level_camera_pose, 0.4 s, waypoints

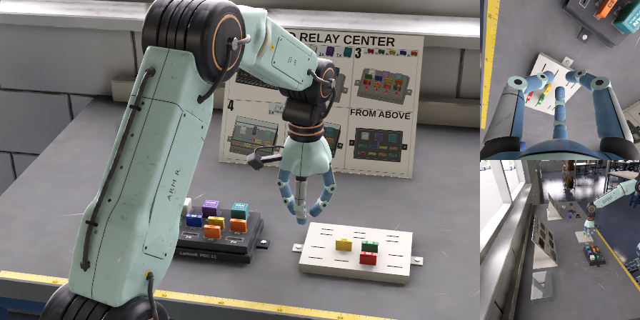R 93 750 1201, -1 100 0, 22 1 97, 22, tips 0 -19 146, 16 10 146, -16 10 146. Base. Camera 844, -1 47 88, 100 3 0
R523687550499600500522501597022t500500500i500500500m500500500 B500500500

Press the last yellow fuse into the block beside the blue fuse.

R540695548500600501522499597023i501500500m499500500
